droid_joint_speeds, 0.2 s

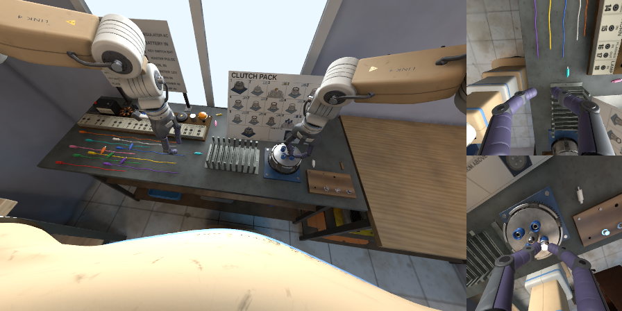R joints 102 10 -127 80 -57 17 -80, 443 -176 925, 0 0 -100, -47 -88 0, 8, tips 0 -12 146, 0 12 146. L joints 109 33 -115 110 -71 10 -15, 373 249 991, 0 0 -100, 100 0 0, 23, tips 0 20 146, 0 -20 147. Torso joints 570. Base. Head 8 57. Camera 88 11 1425, 53 8 -84, 14 -99 0

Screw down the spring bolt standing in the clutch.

[-0.03, 0.00, 0.03, -0.04, -0.04, 0.00, 0.13, 1.00, 0.000, 0.092, -0.072, 0.000, -0.117, -0.109, 0.00, 0.00, 0.00, 0.00, 0.00, 0.00, 0.00, 0.81, 0.000, 0.000, 0.000, 0.000, 0.000, 0.000, 0.000, 0.000, 0.000, 0.00, 0.00, 0.00]
